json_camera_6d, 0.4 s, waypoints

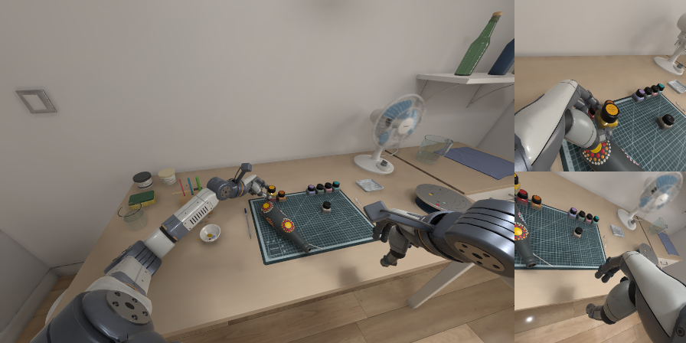R 278 168 378, -1 82 58, 38 -53 76, 46, tips 15 16 125, 24 77 126, 6 77 126, -10 40 66, -21 39 59. L 45 83 668, 78 51 36, 2 55 -83, 16, tips 15 -25 124, 15 -68 125, 7 -45 62, -10 -43 56, -22 -42 51. Camera 543, 0 -83 -56
{"right": {"position": [0.278, 0.168, 0.378], "rotation": [-0.925, -0.224, 0.306, 0.379, -0.533, 0.756], "gripper": 0.046, "thumb": [0.015, 0.016, 0.125], "index": [0.024, 0.077, 0.126], "middle": [0.006, 0.077, 0.126], "ring": [-0.010, 0.040, 0.066], "little": [-0.021, 0.039, 0.059]}, "left": {"position": [0.045, 0.083, 0.668], "rotation": [0.626, -0.657, -0.420, 0.022, 0.553, -0.833], "gripper": 0.016, "thumb": [0.015, -0.025, 0.124], "index": [0.015, -0.068, 0.125], "middle": [0.007, -0.045, 0.062], "ring": [-0.010, -0.043, 0.056], "little": [-0.022, -0.042, 0.051]}}

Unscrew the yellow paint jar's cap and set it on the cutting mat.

{"right": {"position": [0.278, 0.168, 0.378], "rotation": [-0.925, -0.224, 0.306, 0.379, -0.533, 0.756], "gripper": 0.047, "thumb": [0.015, 0.016, 0.124], "index": [0.023, 0.077, 0.126], "middle": [0.006, 0.077, 0.126], "ring": [-0.010, 0.040, 0.066], "little": [-0.022, 0.040, 0.059]}, "left": {"position": [0.124, 0.148, 0.571], "rotation": [0.570, -0.495, -0.656, -0.431, 0.499, -0.752], "gripper": 0.001, "thumb": [0.020, -0.063, 0.108], "index": [0.022, -0.031, 0.108], "middle": [0.007, -0.045, 0.062], "ring": [-0.011, -0.043, 0.055], "little": [-0.021, -0.041, 0.052]}}
